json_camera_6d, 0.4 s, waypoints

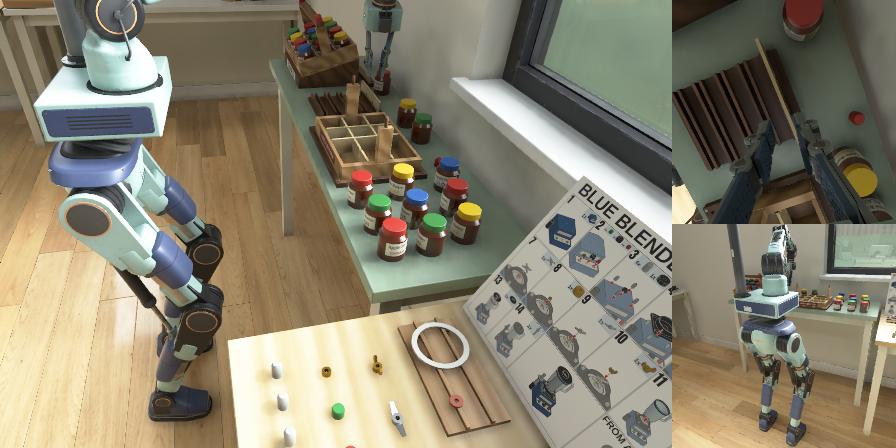R 113 -448 1380, -7 70 71, 99 -4 13, 25. Base. Camera 1395, 4 -80 -60
{"arm": {"position": [0.113, -0.448, 1.380], "rotation": [-0.116, -0.715, 0.690, 0.991, -0.037, 0.128], "gripper": 0.025}, "base": [0.000, 0.000, 0.000]}

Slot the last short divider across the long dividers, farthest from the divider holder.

{"arm": {"position": [0.113, -0.435, 1.415], "rotation": [-0.235, -0.722, 0.651, 0.968, -0.116, 0.221], "gripper": 0.025}, "base": [0.000, 0.000, 0.000]}
